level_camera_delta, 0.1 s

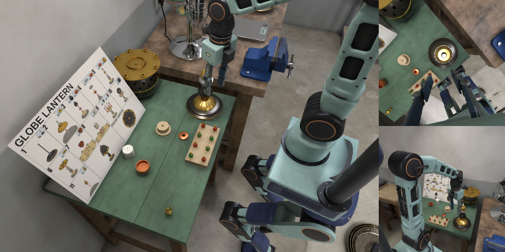R 84 622 660, -2 100 1, 73 0 68, 56. Camera 799, 0 79 61, 100 0 0

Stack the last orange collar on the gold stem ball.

R481527469499496499500
